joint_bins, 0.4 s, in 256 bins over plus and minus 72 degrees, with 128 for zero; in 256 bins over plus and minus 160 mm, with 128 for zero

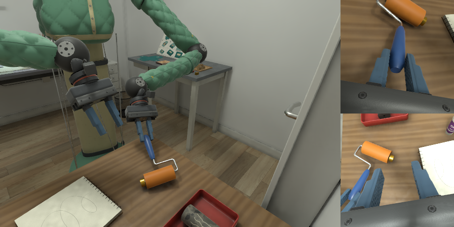R joints 66 37 -88 107 -144 59 57, 805 -23 200, 56 26 -79, 43 -90 0, 44. L joints 34 40 -71 111 -3 -62 -100, 726 105 72, 77 -11 -63, -4 -99 12, 24. Torso joints 871. Base. Camera 1247 -83 472, -77 42 -48, 46 89 3

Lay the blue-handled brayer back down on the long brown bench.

128 128 128 128 128 128 128 101 127 119 128 121 136 114 130 32 128 128 128 128
